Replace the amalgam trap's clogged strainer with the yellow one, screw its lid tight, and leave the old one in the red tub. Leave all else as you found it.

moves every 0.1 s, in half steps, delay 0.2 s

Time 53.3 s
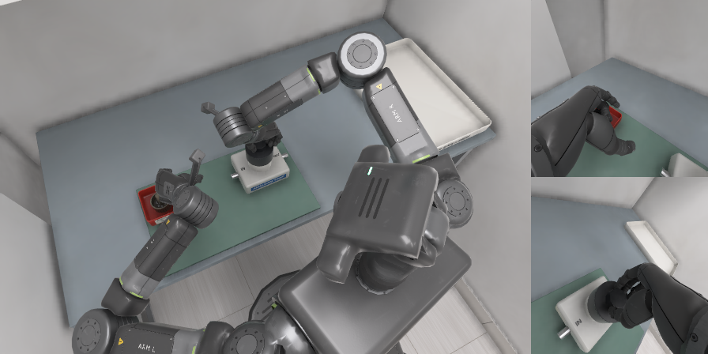C561 R495702388500600501578500563030t515525624i522571625m505570625r488566622l472568609e545628386 L446696359513577563598500480047t515496625i515411626m506456574r490460566l478461560e423685262

R503498501500626500500
R503498501501626502500e505526511
R504498500501624502500
R504498500501624502500t506538485i498475491m500484494
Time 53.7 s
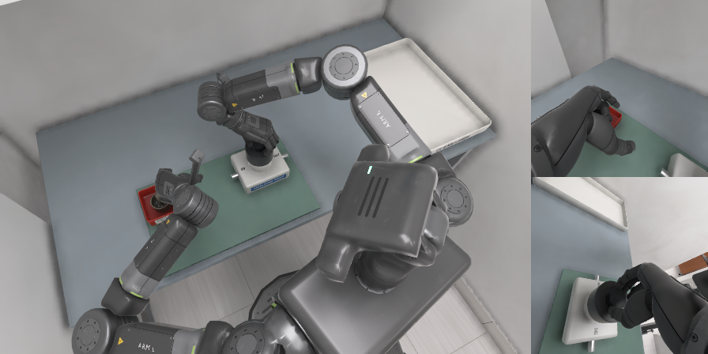C561 R495702388501600500598500480030t515525624i522571625m505570625r488566622l472568609e542636387 L446696359513577563598500480047t515496625i515411626m506456574r490460566l478461560e423685262

R503498498498626501500
R503498498498624501500t505531489i498480493m500488495
R503498498498610501500t501513497i500492498m500496498
R503498498500588500500t498500500i501500500m501501500
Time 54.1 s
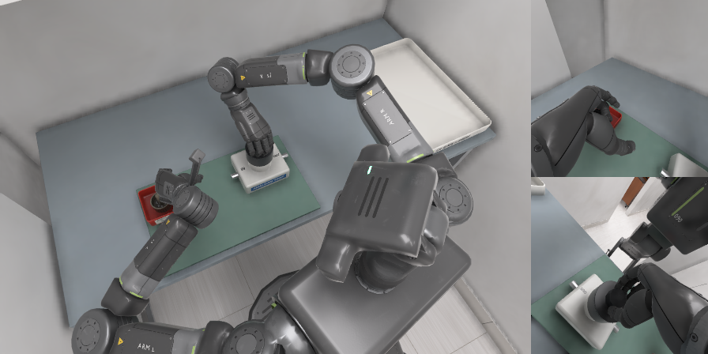C561 R495702388500600500548500412030t517524624i521570625m504569625r488566622l472568609e554638394 L446696359513577563598500480047t515496625i515411626m506456574r490460566l478461560e423685262

R502496499500552500500t498499499i501501500m501502500r500502500l500502500
R501496497t499499499i500502500m501502500r500503500l500503500
R501496497500476500500t501499499i500502500m500502500r500504500l500504500
R501496497500442500500t501496500i500505500m500505500r500506500l500506500
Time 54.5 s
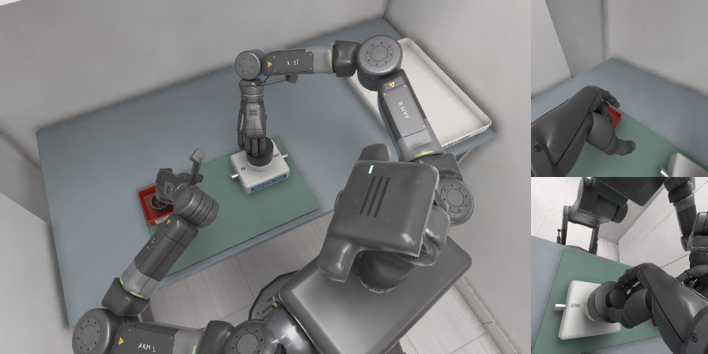C561 R495702388500600500498500400035t515522624i522572625m505572625r488567622l472569609e564637397 L446696359513577563598500480047t515496625i515411626m506456574r490460566l478461560e423685262

R501498497500408500500t501493500i500506500m499505500r500509500l500508500
R502500499500388500500t500495501i499504500m499503500r500507500
R502498499500376500500t500498500i499500500
R503498498502374499500
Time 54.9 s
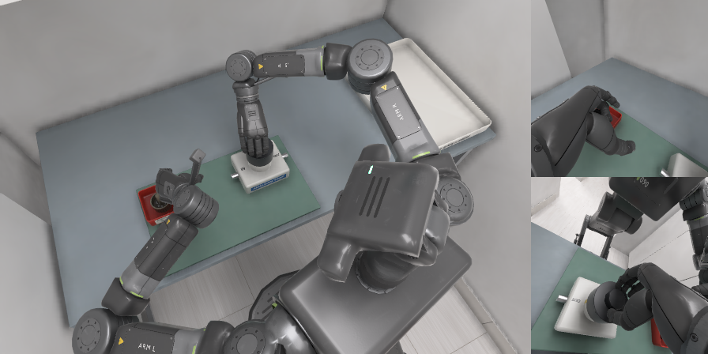C561 R495702388500600500542500409045t516517624i522578625m504576625r488575622l472577609e552639393 L446696359513577563598500480047t515496625i515411626m506456574r490460566l478461560e423685262

R503498498502374499500t500502500e456478469
R503498498502374499500
R503496501502374499500
R503496501502374499500
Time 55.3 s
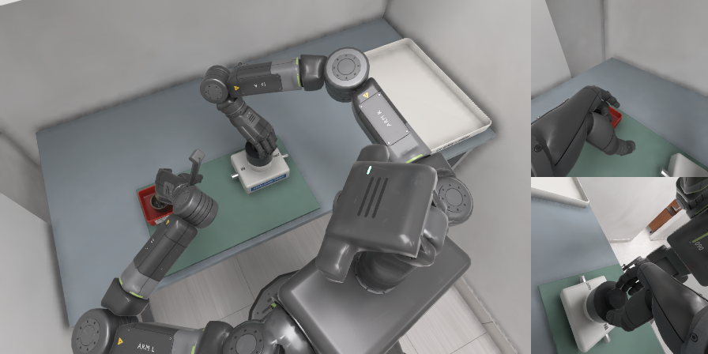C561 R495702388500600500596500473045t516517624i521577625m504577625r488577622l472579609e543635387 L446696359513577563598500480047t515496625i515411626m506456574r490460566l478461560e423685262

R503498501500376500500
R503498498500374500500e539462509
R503498501500374500500
R503498501500376500500
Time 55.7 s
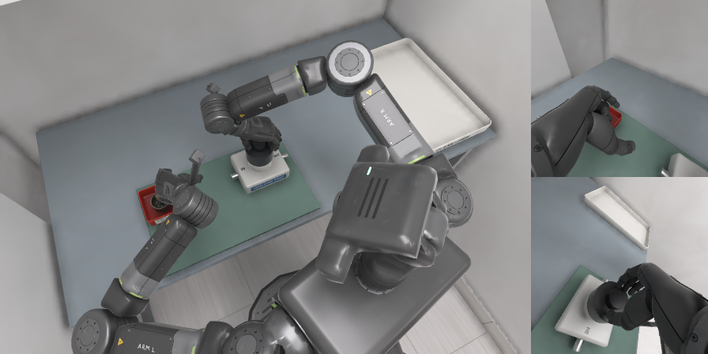C561 R495702388500600500582500557044t516518624i521577625m504577625r488577622l472579609e548629388 L446696359513577563598500480047t515496625i515411626m506456574r490460566l478461560e423685262

R503498501500376500500
R504498500500376500500e593484526
R503498498502374499500
R503498498500376500500t499501500i500499500m500498500r500497500l500497500
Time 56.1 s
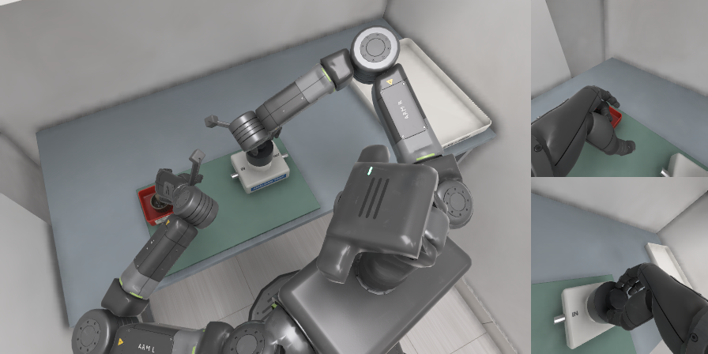C561 R495702388500600500508500600044t516518624i521577625m504577625r488577622l472579609e563624392 L446696359513577563598500480047t515496625i515411626m506456574r490460566l478461560e423685262

R502498499500380500500t499504500i500496500m500495500r500494500l500494500
R504498502500386500500l500494500e602520515
R503500501500400500500t500504500i500496500m500495500r500494500l500494500
R501500502498412501500t500503500i500496500m500495500r500494500l500494500
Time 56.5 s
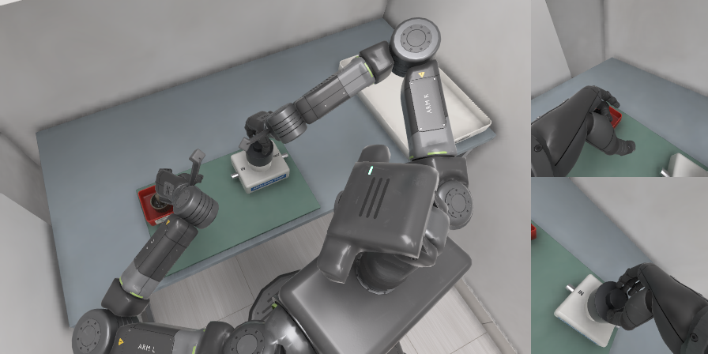C561 R495702388501600500430500571039t515519624i521574625m504574625r488573622l472575609e584627397 L446696359513577563598500480047t515496625i515411626m506456574r490460566l478461560e423685262

R500500500498440501500t500503500i500501500m500498500r500494500l500495500
R500498500499470503500t500499500i500501500m501500500r500497500l500498500
Rt501517496i500492499m501497499r500500499
Rt503534489i499482496m501491497r500501500
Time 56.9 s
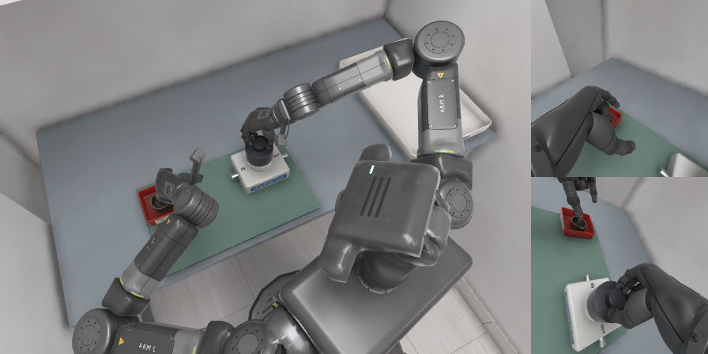C561 R495702388500600500403500526035t515522624i521573625m504570625r488566622l472568609e592629398 L446696359513577563598500480047t515496625i515411626m506456574r490460566l478461560e423685262

Rt505543481i499477493m500487496
R500498500500508500500t504540483i499479493
R500498500500534500500t504540482i499477493m500487495
R497498499500564500500
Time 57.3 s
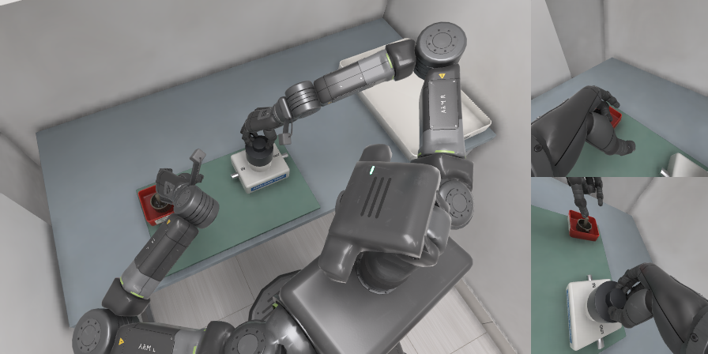C561 R495702388500600500403500525030t515525624i521571625m504570625r488567622l472568609e592629398 L446696359513577563598500480047t515496625i515411626m506456574r490460566l478461560e423685262

R497498499500594500500e442502502
R498498501500612500500t504537483i500478493
R498498501502622499500t504539482i500477492
R499498503502626499500
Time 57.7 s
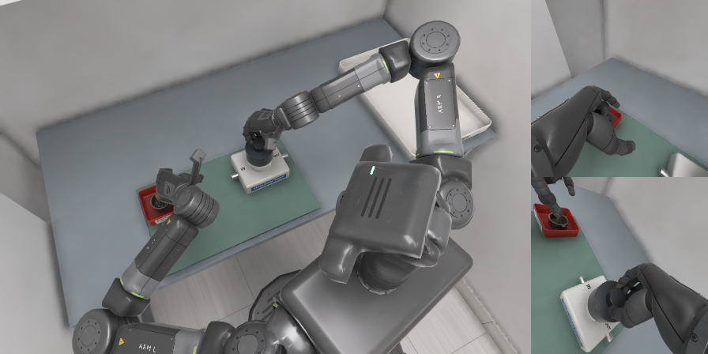C561 R495702388500600499426500567030t515526624i520572625m503570625r488567622l472568609e582629398 L446696359513577563598500480047t515496625i515411626m506456574r490460566l478461560e423686262

R499498503502628499500i499477493e378488469
R501498502502628499500e388488462
R502498503502628499500
R504498502500628500500e417510467
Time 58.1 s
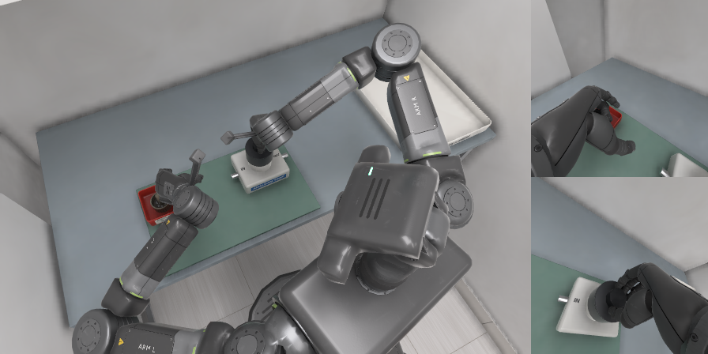C561 R495703388500600500502500600030t514525624i521571625m503570625r488567622l472568609e559627392 L446696359513577563598500480047t515496625i515411626m506456574r490460566l478461560e423685262

R504498502500628500500
R506498501499626498500
R506498501499626498500
R504498500500628500500e475532494
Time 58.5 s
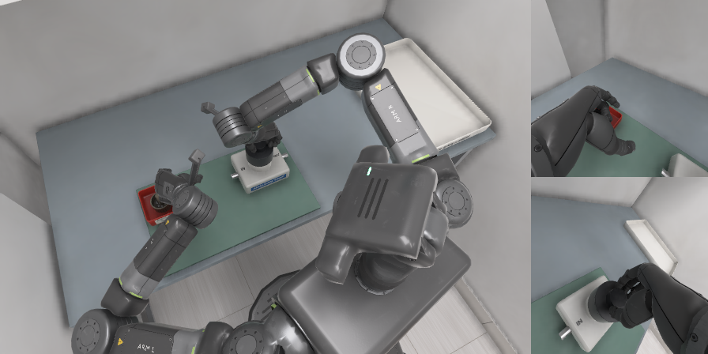C561 R494703388499600500578500562030t514526624i521571625m503571625r488567622l472568609e546631387 L446696359513577563598500480047t515496625i515411626m506456574r490460566l478461560e423685262

R506498498500628500500
R506498498498628501500
R505498497498626501500
R505498497498626501500
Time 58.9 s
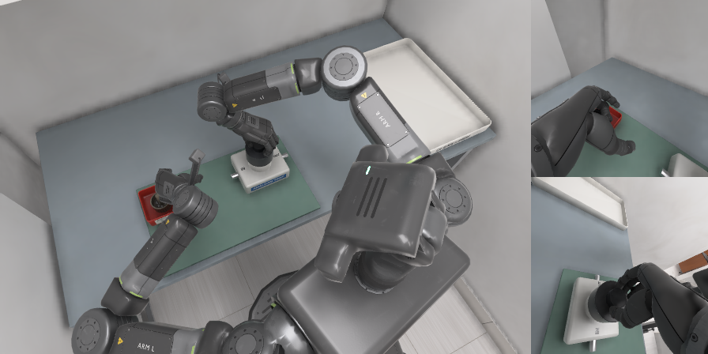C561 R495703388500600501598500479030t514526624i522571625m503571625r488567622l472568609e543637388 L446697359513577563598500480047t515496625i515411626m506456574r490460566l478461560e423686262

R504498495498626501500e561504532
R504498495498624501500t504531489i499482495m501490497
R504498495498610501500t501511497i500494499m500496499
R502498496498586501500t500499500i500501500m500501500r500501500
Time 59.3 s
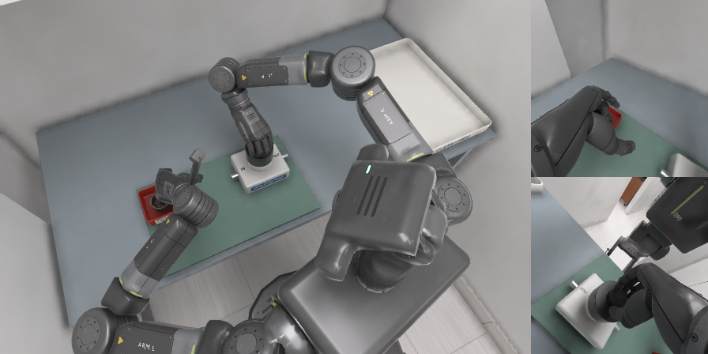C561 R495703389500600501546501411030t514526624i522571625m503571625r488567622l472568609e555639394 L446696359513577563598500480047t515496625i515411626m506456574r490460566l478461560e423685262

R501496494498550501500t500499500i500502500r500502500l500502500
R501494497498516501500t501499500i500503500m500502500r500503500l500503500
R501496497500474500500t501500500i500503500m500503500r500503500l500504500
R501498497501438502500t501496499i500506500m500506500r500507500l500507500
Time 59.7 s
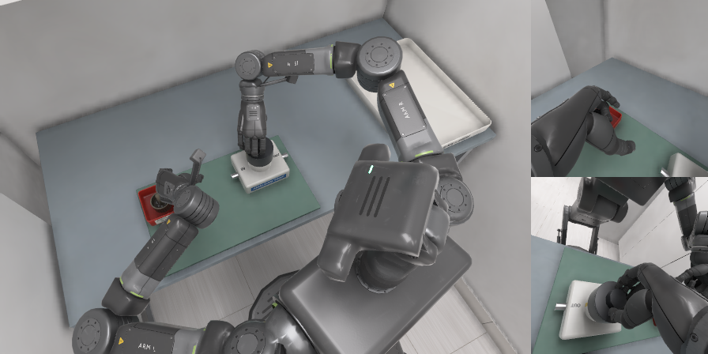C561 R495703388500600500498500400035t513522624i522573625m503572625r488568622l472569609e564638397 L446696359513577563598500480047t515496625i515411626m506456574r490460566l478461560e423685262

R500498496501406502500t501493500r500508500l500508500
R499498498500388500500i499502500m500502500
R501498497502376499500t501498500i499498500e419496462
R502498499502374499500t500501500
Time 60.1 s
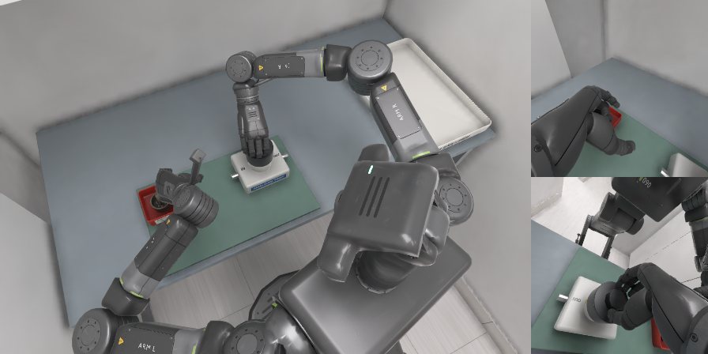C561 R495703388499600500543501410045t515517624i522578625m503577625r487576622l472577609e552640393 L446696359513577563598500480047t515496625i515411626m506456574r490460566l478461560e423685262

R502496499502372499500
R504498500501372497500m501500500
R504496500502374499500e493464485
R503498501500376500500
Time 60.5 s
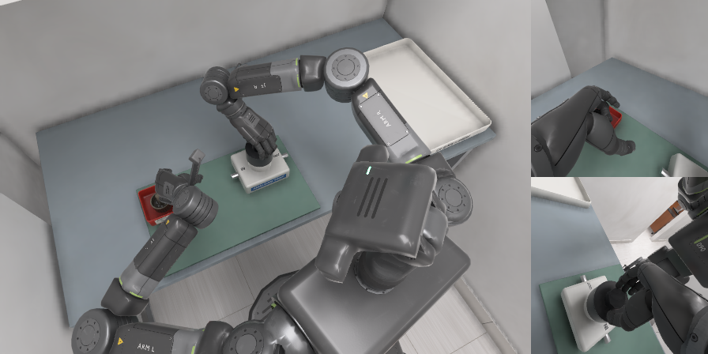C561 R495703388499600500597501476044t515517624i521576625m503577625r488577622l472579609e543637387 L446696359513577563598500480047t515496625i515411626m506456574r490460566l478461560e423685262

R503498501500374500500
R503498501500374500500
R503496501500376500500
R503496501500374500500e567466519
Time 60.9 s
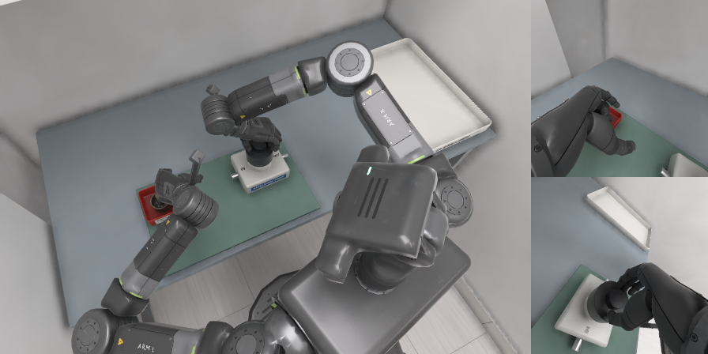C561 R495703388500600500581500559044t515517624i521576625m504577625r488577622l472579609e548629388 L446696359513577563598500480047t515496625i515411626m506456574r490460566l478461560e423686262

R504498500502374499500
R503498498502376499500
R503500498500376500500r500499500
R503498501500376500500t500502500i500498500m500497500r500497500l500496500
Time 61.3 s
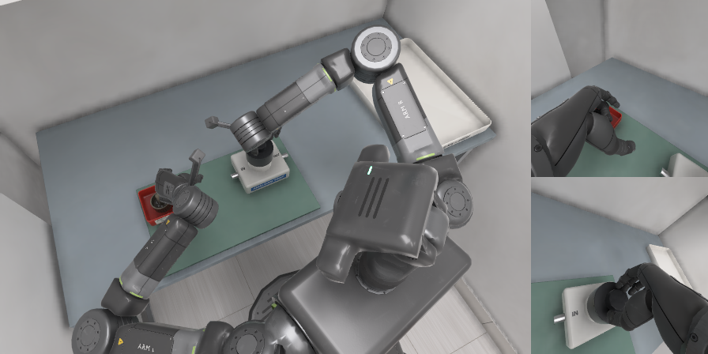C561 R495702388500600500506500600044t515517624i521576625m504577625r488577622l472579609e563625393 L446696359513577563598500480047t515496625i515411626m506456574r490460566l478461560e423685262

R503498501500382500500t500505500i500495500m500495500r500494500l500494500e611518522
R503498501500388500500l500494500
R503500501498400501500i500496500m500495500r500494500l501494500
R503500501498414501500t500503500i500501500m500495500r500494500l501494500e553510502
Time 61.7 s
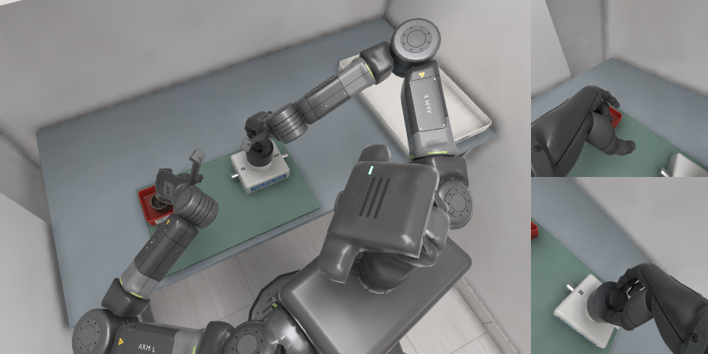C561 R495703388501600500429500570038t515520624i521573625m504573625r488573622l472574609e584628397 L446696359513577563598500480047t515496625i515411626m506456574r490460566l478461560e423685262

R500500500498444501500t500503500m500498500r500494500l500495500
R500498500499474503500t501510498i500494499m500498499r500497500l500499500
Rt502525493i500485497m500495498
R501498497500500500500t502526493i500485497m500494498l500501500
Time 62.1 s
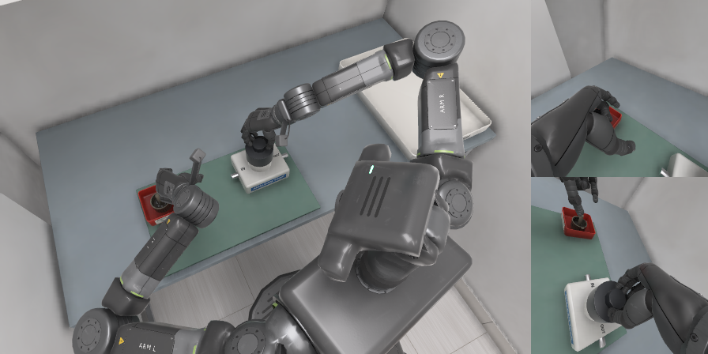C561 R495703388500600500403500525035t515522624i521573625m504570625r488566622l472568609e592629397 L446696359513577563598500480047t515496625i515411626m506456574r490460566l478461560e423685262

Rt502528491i499484496m500492497
R499498498t503532488i499482495m501491497
R499498498500508500500t504538484i499478493m501489496
R499498498500534500500t504540482i499476492m501488496
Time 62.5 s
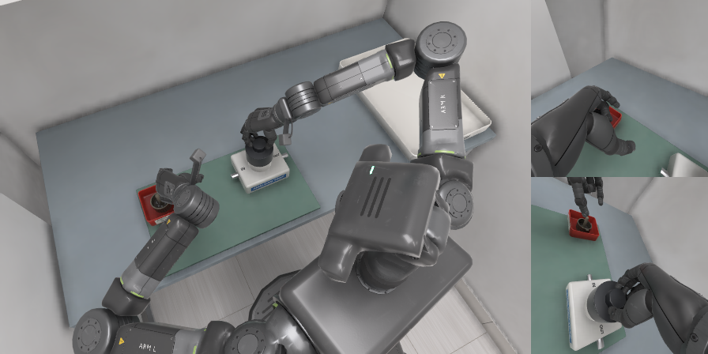C561 R495703388500600500403500524031t515525624i521572625m504570625r488566622l472569609e592629397 L446696359513577563598500480047t515496625i515411626m506456574r490460566l478461560e423685262

R499498498500562500500e471502502
R497500499500588500500e448508504
R498500501500606500500
R498498501500614500500
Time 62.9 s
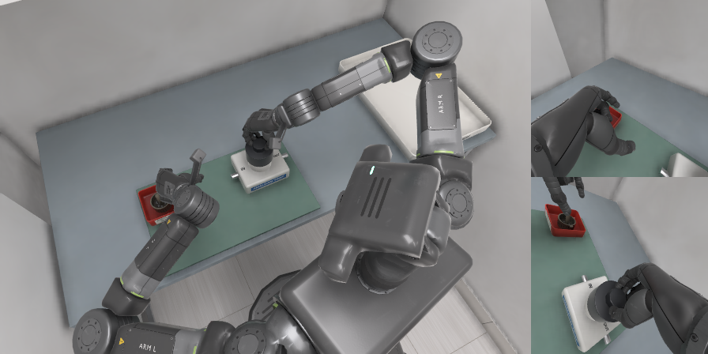C561 R495703388500600500418500557030t514526624i521572625m504570625r488566622l472569609e587630398 L446696359513577563598500480047t515496625i515411626m506456574r490460566l478461560e423685262

R498500501500614500500
R499500503502616499500
R501498502502614499500e394488468
R501500502502616499500
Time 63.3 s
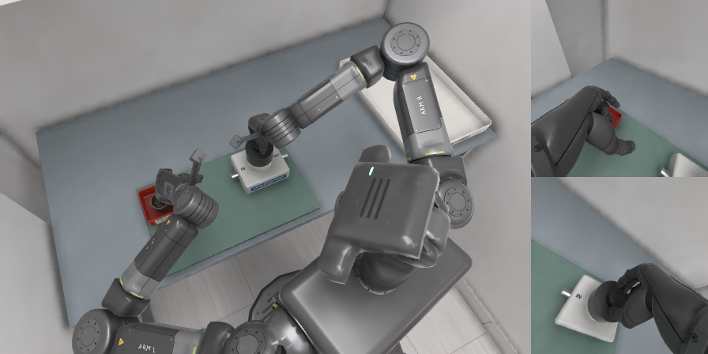C561 R495703388500600499482500598030t514526624i521571625m504570625r488566622l472569609e568629395 L446696359513577563598500480047t515496625i515411626m506456574r490460566l478461560e423685262

R502500503500614500500e415502467
R504500502500614500500
R504498502500614500500e443518477
R504500502500614500500t507539482
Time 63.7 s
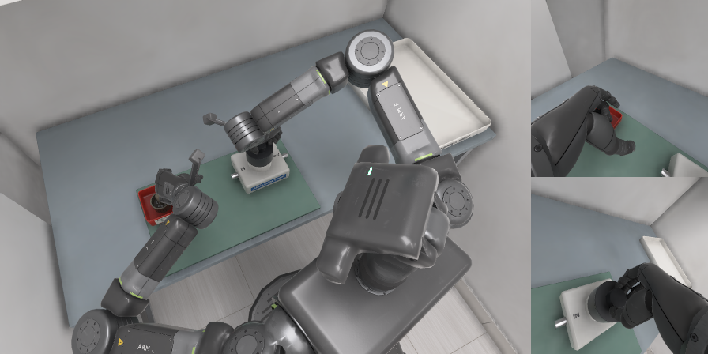C561 R495703388499600500557500582030t513526624i521572625m504570625r488566622l472569609e551629389 L446696359513577563598500480047t515496625i515411626m506456574r490460566l478461560e423685262

R506500501500614500500
R504500500500614500500
R504500500500608500500
R504498500500592500500
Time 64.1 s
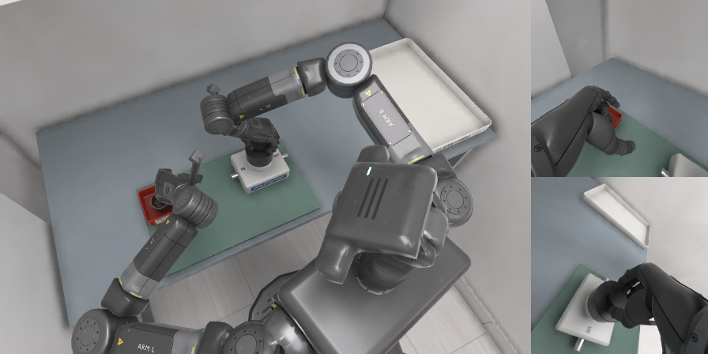C561 R494703388499600500598500518030t515526624i521572625m504570625r488566622l472569609e543635387 L446696359513577563598500480047t515496625i515411626m506456574r490460566l478461560e423685262

R506498498500576500500e503512505
R506500498500562500500
R506500498500552500500
R505498497498548501500
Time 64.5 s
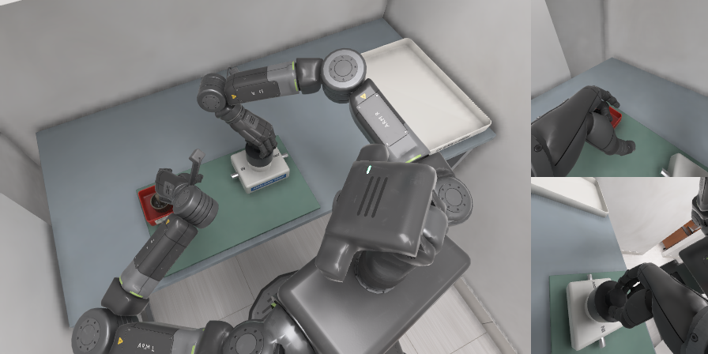C561 R494703388500600501593500464030t515526624i521572625m504570625r488566622l472569609e543638388 L446697359513577563598500480047t515496625i515411626m506456574r490460566l478461560e423685262

R505498497498546501500
R505500497500548500500
R505498497500548500500
R504498495500548500500
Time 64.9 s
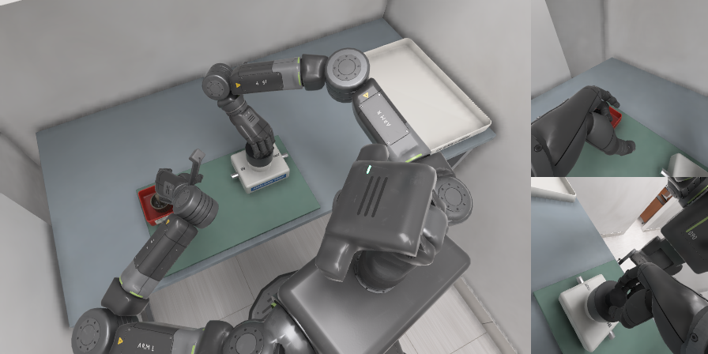C561 R495703389500600500576500436030t513526624i521571625m504570625r488566622l472569609e546640390 L446696359513577563598500480047t515496625i515411626m506456574r490460566l478461560e423685262

R504498495498548501500
R502498496498548501500t510539482
R501498494500548500500
R501498494500548500500t514539482m500486495
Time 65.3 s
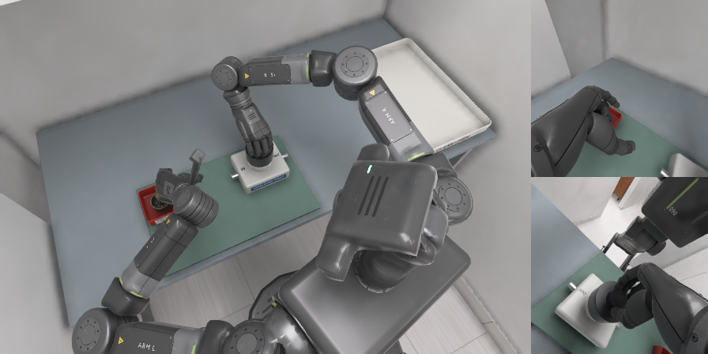C561 R495703389500600500552500415030t509526623i522571625m504571625r488566622l472569609e552640393 L446696359513577563598500480047t515496625i515411626m506456574r490460566l478461560e423685262

R501498494500546500500
R500498496500536500500
R498498494500524500500t517540482
R501498497500500500500t520540482
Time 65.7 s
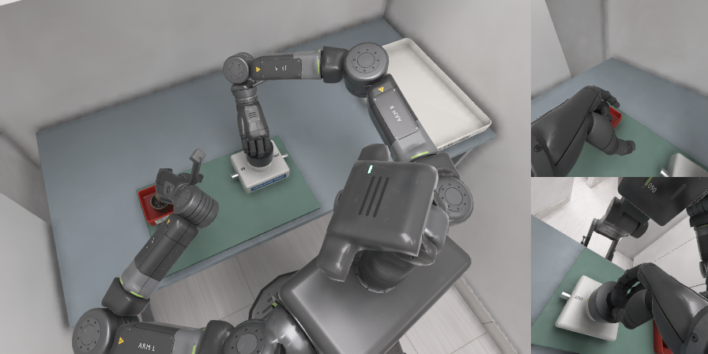C561 R495703389501600500526500404029t506526623i522570625m504571625r488566622l472569609e557640396 L446696359513577563598500480047t515496625i515411626m506456574r490460566l478461560e423685262

hold
Rt522540481
hold
hold
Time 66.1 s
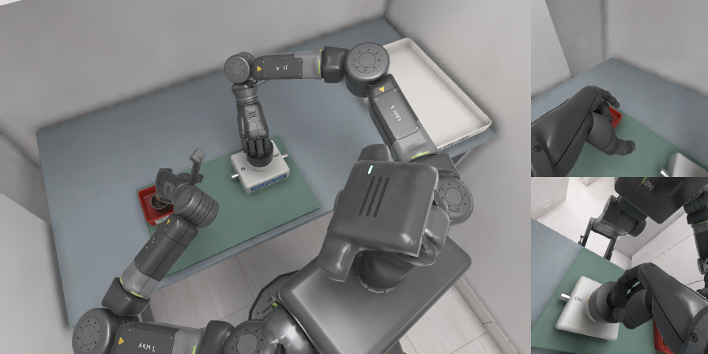C561 R495703389501600500528500404029t507526623i522570625m504571625r488566622l472569609e557641395 L446696359513577563598500480047t515496625i515411626m506456574r490460566l478461560e423685262

Rt521540482m500487496
R501496497t512520495i498490497m500494498
Rt500499500i500500501m500499500
R501494497i500501500m500501500r500501500l500501500
Rt500499500i500501500m500502500r500502500l500502500
R502490499t501499500i500502500m500503500r500503500l500503500
R503482501i500502500r500503500l500503500
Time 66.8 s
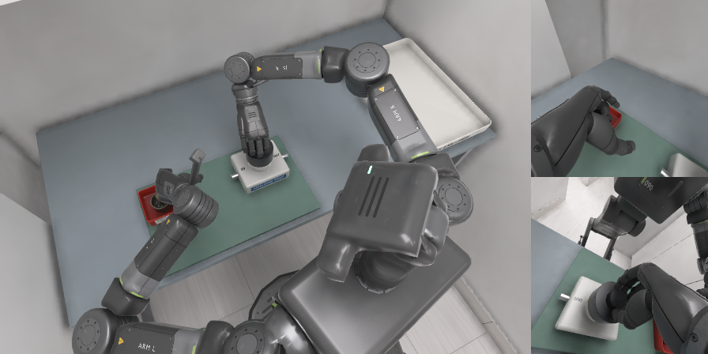C561 R495703388501600500527500404033t507523623i523571625m504572625r488567622l472569609e557640395 L446696359513577563598500480047t515496625i515411626m506456574r490460566l478461560e423685262

R506466501500496500500t504491500i499508500m500507500r500511500l500509500
R511454502500486500500t505487500i499513500m500512500r500513500l501511500
R521456508500456500500t506483501i499517500m500516500r500514500l501515500
R530464514500424500500t504483501i499518500m500518500r500517500l500517498
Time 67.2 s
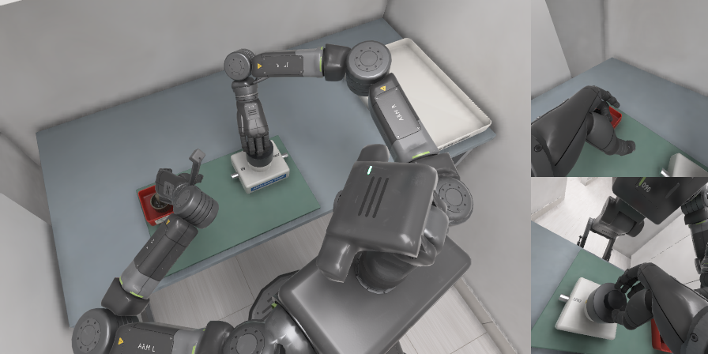C561 R496699389501600500528500404043t509519623i522576625m504577625r487574622l472576609e557638395 L446696359513577563598500480047t515496625i515411626m506456574r490460566l478461560e423685262

R537470517500402500500t503486501i499514500m500515500r500517499l499515497e474464478
R541470519500394500500m500508500r500512499e483440473
R544468521500390500500i500501500m500501500e495424470
R546472520503388498500l500502499e514432477
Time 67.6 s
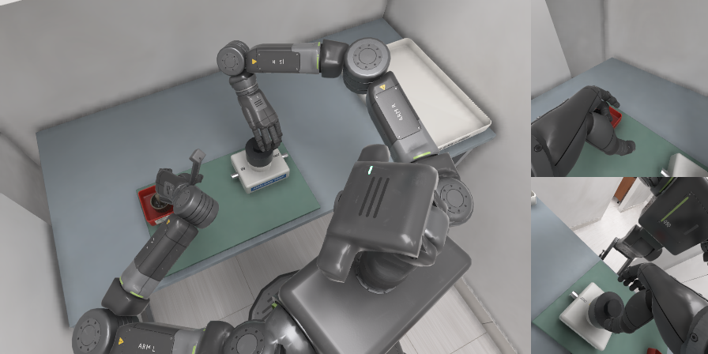C561 R501692392500600500573500432083t514499625i521597625m504597625r487594622l472596607e554631391 L446696359513577563598500480047t515496625i515411626m506456574r490460566l478461560e423685262

R548474519515392498500e534438486
R548478519528396499500e551442491
R552480519542400499500
R553484516550402501500
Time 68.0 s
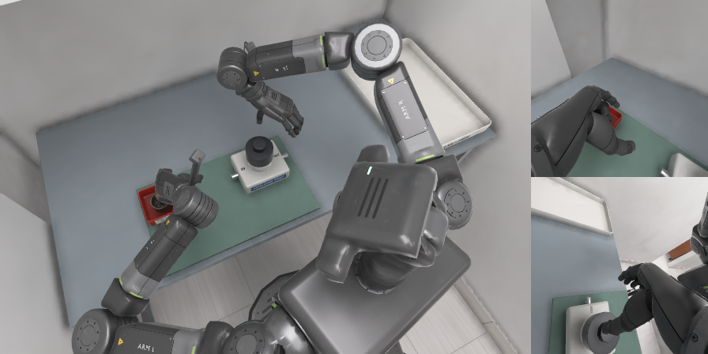C561 R510686396499600506600501501085t515497625i521597626m504597625r487597621l472596607e560617388 L446696359513577563598500480047t515496625i515411626m506456574r490460566l478461560e423685262

R553486516554406503500
R551490517552412503500
R542492514542428502500
R530494509530446502500e571508507
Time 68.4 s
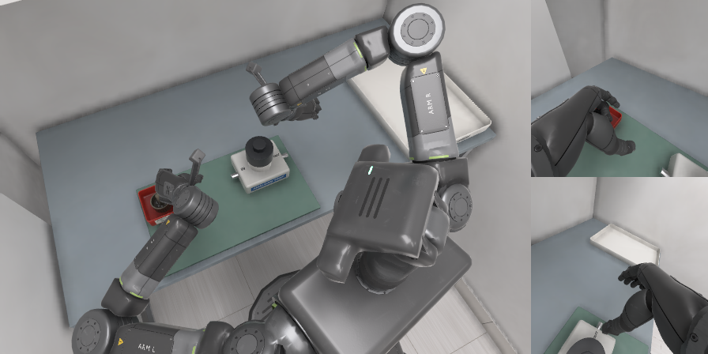C561 R520683401483592535577490563085t515497625i521597626m504597626r487597621l472596607e578609387 L446696359513577563598500480047t515496625i515411626m506456574r490460566l478461560e423685262

R517496504515470502500
hold
R499496498503500501500
R499498498
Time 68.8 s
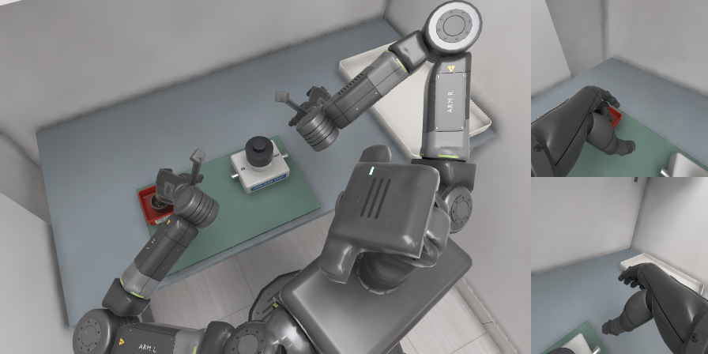C561 R525682403469585543553478582085t515497625i521597626m504597626r487597621l472596607e588610388 L446696359513577563598500480047t515496625i515411626m506456574r490460566l478461560e423686262

hold
hold
hold
hold
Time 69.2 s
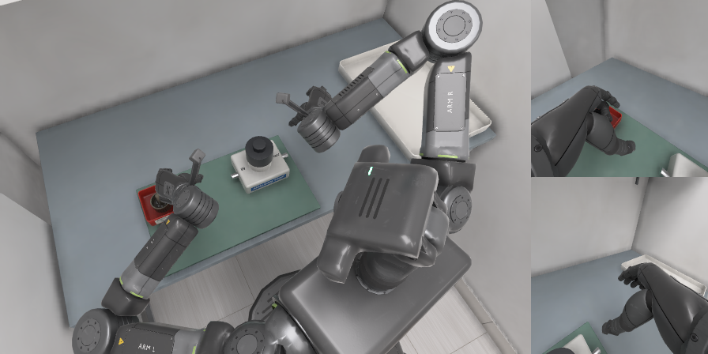C561 R524682403469584544553477581085t515497625i521597626m504597626r487597621l472596607e587610388 L446696359513577563598500480047t515496625i515411626m506456574r490460566l478461560e423686262

hold
hold
hold
hold
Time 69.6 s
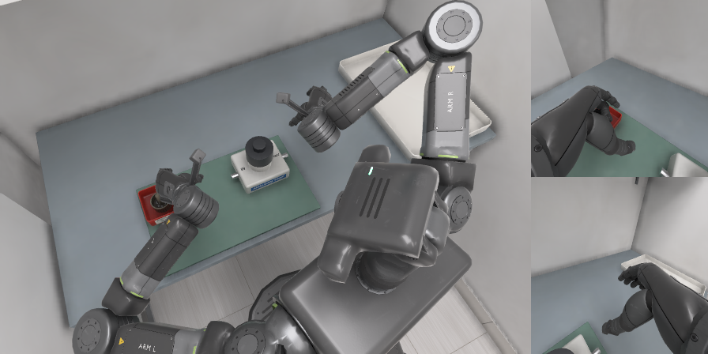C561 R524682403469585544553477581085t515497625i521597626m504597626r487597621l472596607e587610388 L446696359513577563598500480047t515496625i515411626m506456574r490460566l478461560e423686262

hold
hold
hold
hold
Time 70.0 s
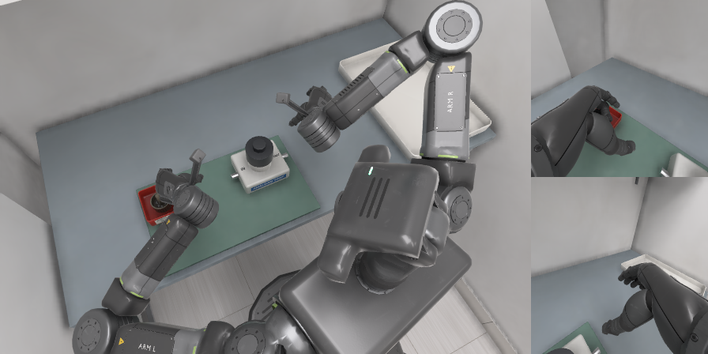C561 R524682403469585544553477581085t515497625i521597626m504597626r487597621l472596607e587610388 L446696359513577563598500480047t515496625i515411626m506456574r490460566l478461560e423686262

done
